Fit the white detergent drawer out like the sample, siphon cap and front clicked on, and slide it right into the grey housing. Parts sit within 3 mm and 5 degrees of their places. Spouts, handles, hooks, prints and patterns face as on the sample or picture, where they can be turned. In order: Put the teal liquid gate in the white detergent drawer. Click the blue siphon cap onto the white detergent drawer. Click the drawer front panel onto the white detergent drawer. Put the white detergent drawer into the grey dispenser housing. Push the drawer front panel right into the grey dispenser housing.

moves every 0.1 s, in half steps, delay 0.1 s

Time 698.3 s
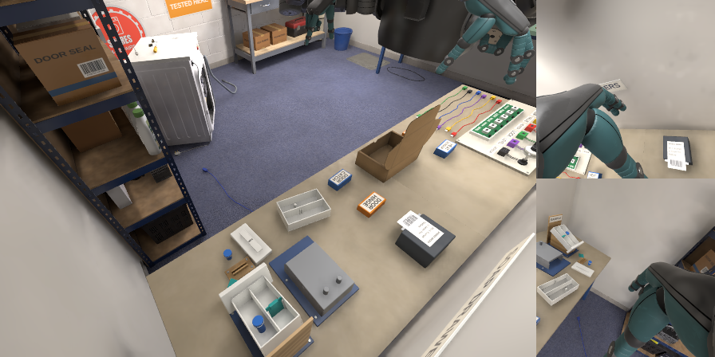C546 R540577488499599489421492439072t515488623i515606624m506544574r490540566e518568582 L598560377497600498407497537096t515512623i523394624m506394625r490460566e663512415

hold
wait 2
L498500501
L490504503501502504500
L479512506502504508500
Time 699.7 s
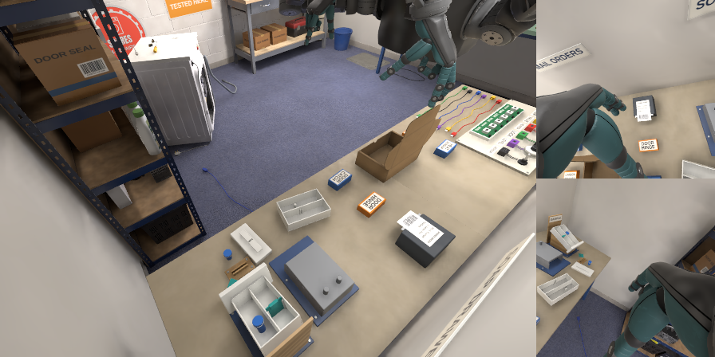C546 R540577488499599489421492440072t515488623i515606624m506544574r490540566e518568581 L569574390465592517420461546096t515512623i523394624m506394625r490460566e653517413

L376536587531508547500e468528491
L372528596534506550500e466530491
L370518603539502553500e464532492
L372506609543496554500e464536492
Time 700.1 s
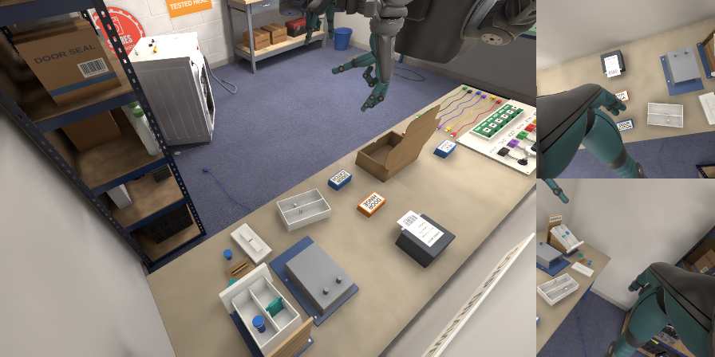C546 R540577488499599489421492440072t515488623i515606624m506544574r490540566e518568581 L541581410438569537442428537096t515512623i523394624m506394625r490460566e645523411

L376492608547492553500e464540492
L380480602549486552500e464544492
L387468592553480551500e464546492
L396460579556476548500e467548493
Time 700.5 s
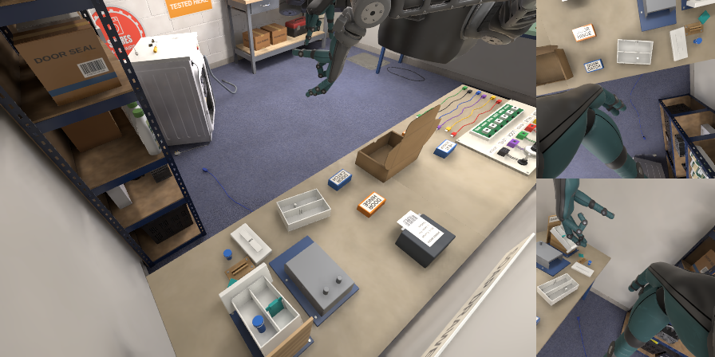C546 R540577488499599489421492440072t515488623i515606624m506544574r490540566e518568581 L514577432417527548472404505096t515512623i523394624m506394625r490460566e637532410

L406454563559472545500e465550496
L415452544560468541500e468552497
L426454526560462534500
L435460507559460530500
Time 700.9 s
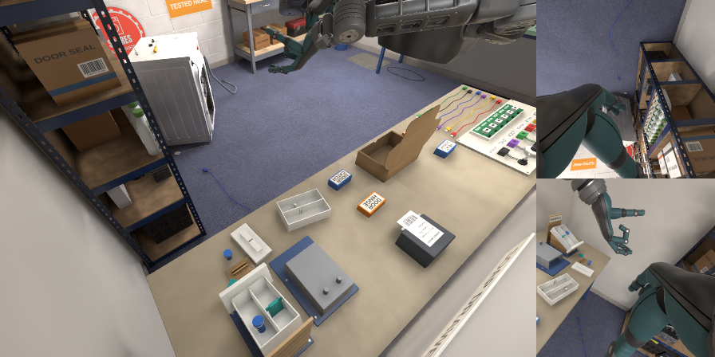C546 R540577488499599489421492439072t515488623i515606624m506544574r490540566e518568581 L495566444406482530505408462096t515512623i523394624m506394625r490460566e630542410

L447472489560458526500
L457484475558456520500
L466496464555456515500
L475508457551456510500e481544506
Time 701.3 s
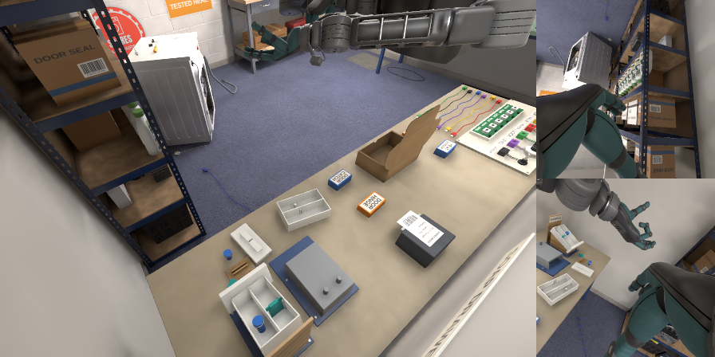C546 R540577488499599489421492440072t515488623i515606624m506544574r490540566e518568581 L484560439408462489535434434096t515512623i523394624m506394625r490460566e625553410

L484522453549456504500e483546505
L493530454546458501500e485548505
L499538454541462498500
L503542460535466498500
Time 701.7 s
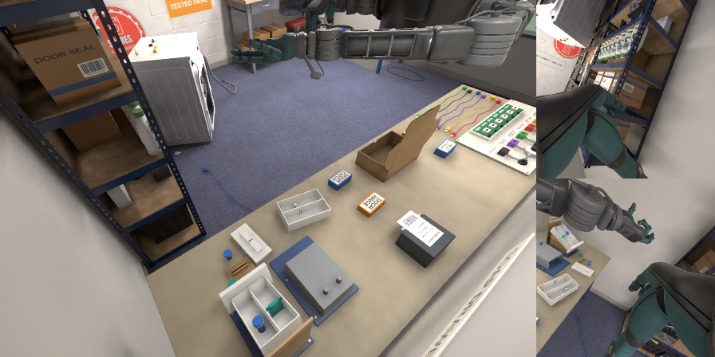C546 R540577488499599489421492439072t515488623i515606624m506544574r490540566e518568581 L482565428419471449558459430096t515512623i523394624m506394625r490460566e621562411

L506542465530468497500
L509542472527472494500e490528507
L510536478523476493500e493526504
L509532483519482494500
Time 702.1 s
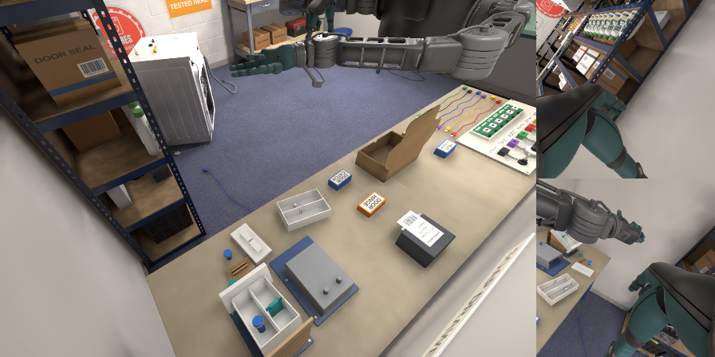C546 R540577488499599489421492440072t515488623i515606624m506544574r490540566e518569581 L484575420432487428572472437096t515512623i523394624m506394625r490460566e620568413

L507524488513486496500
L504518493508492498500
L503508497504496499500
hold
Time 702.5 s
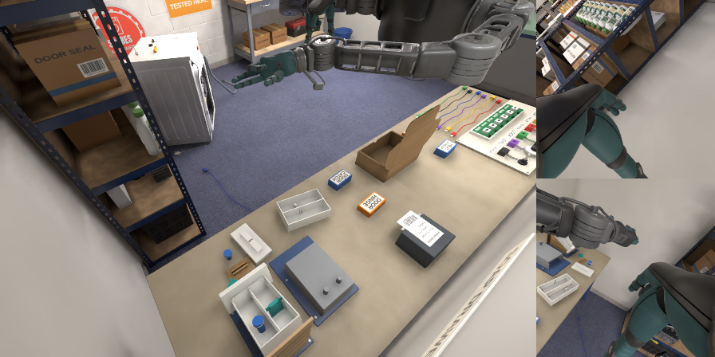C546 R540577488499599489421492439072t515488623i515606624m506544574r490540566e518568581 L485580417438496422577475441096t515512623i523394624m506394625r490460566e619570413

hold
hold
Le502510499
Le497532503
Le499546504
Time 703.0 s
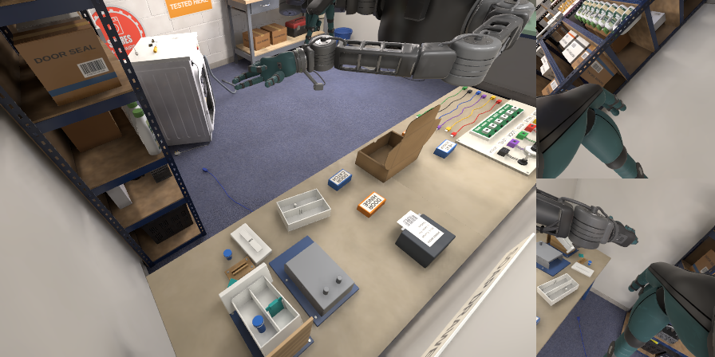C546 R540577488499599489421492440072t515488623i515606624m506544574r490540566e518569581 L485579417438496421577475441096t515512623i523394624m506394625r490460566e619573413

Le498546507
Le498548509
L500502500e497546511
Le498530509
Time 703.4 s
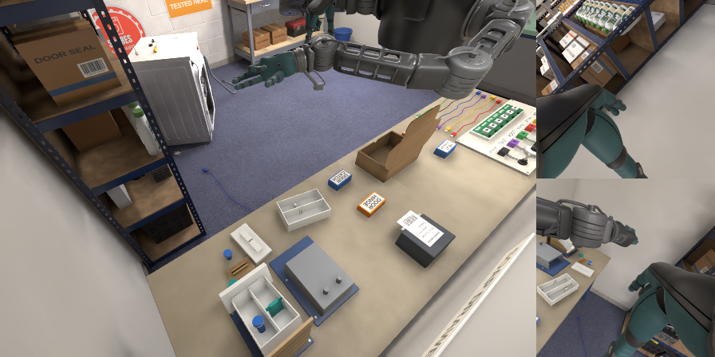C546 R540577488499599489421492440072t515488623i515606624m506544574r490540566e518569581 L485579417438496421577475441096t515512623i523394624m506394625r490460566e619582415

hold
hold
hold
B502500502
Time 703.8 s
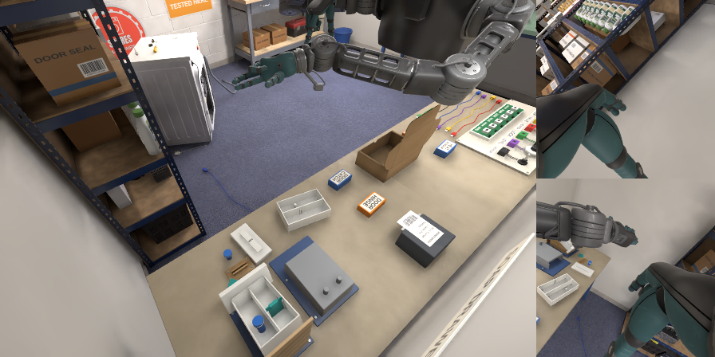C546 R540577488499599489421492439072t515488623i515606624m506544574r490540566e518568582 L485580417438496421577475441096t515512623i523394624m506394625r490460566e619584415

B509500507
B518500515
L497496497 B528499523
B538498531
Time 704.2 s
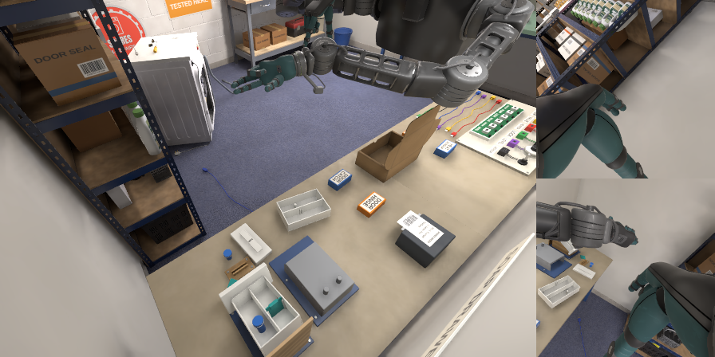C546 R536577480499599489423492436072t515488623i515606624m506544574r490540566e511568573 L485580407442496419579475444096t515512623i523394624m506394625r490460566e618584410

B547497537
B554496543
B560494548
B564491552
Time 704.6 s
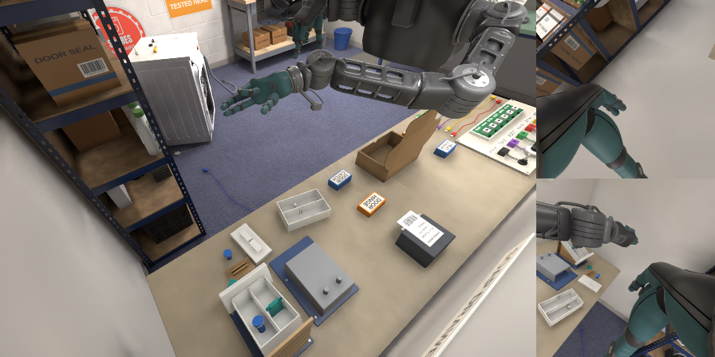C546 R525577454501599489432492428072t515488623i515606624m506544574r490540566e489568543 L482580376452496412585475454096t515512623i523394624m506394625r490460566e614584395

B567488555
B568485556
B568482556
B566480555
